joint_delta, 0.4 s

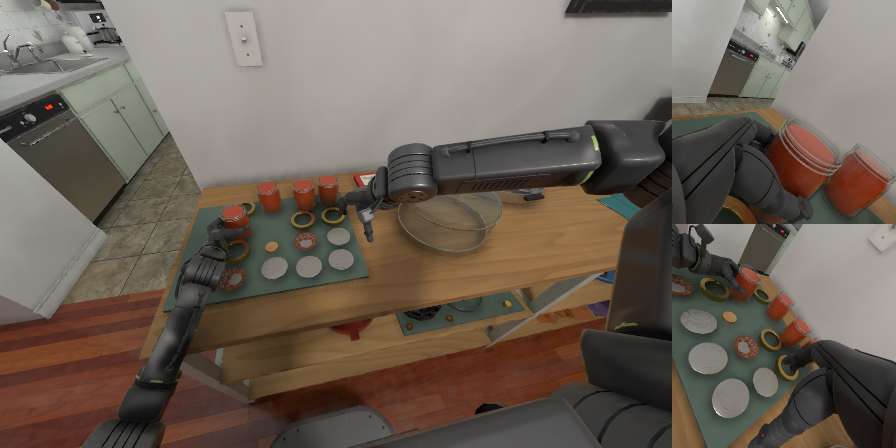R joints 120 51 -118 127 70 -53 59, 473 -127 922, 0 0 -100, 91 42 0, 81, tips 13 -10 103, 20 89 104, 5 90 105, -8 34 56, -18 33 50. L joints 16 20 -18 99 -9 -37 113, 645 180 818, 74 -61 -29, -63 -77 0, 68, tips 13 -1 105, 17 -84 106, 4 -79 105, -10 -79 102, -23 -79 90. Torso joints 608. Base. Head -11 45. Camera 133 -16 1280, 69 -13 -71, -19 -98 0

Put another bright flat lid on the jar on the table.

R500501500501500500500500t500501500i500501500m500500500r500500499l500500500 L504512496519519484493482t502463494i500516502m500514499r500505500l500501501 B500500500
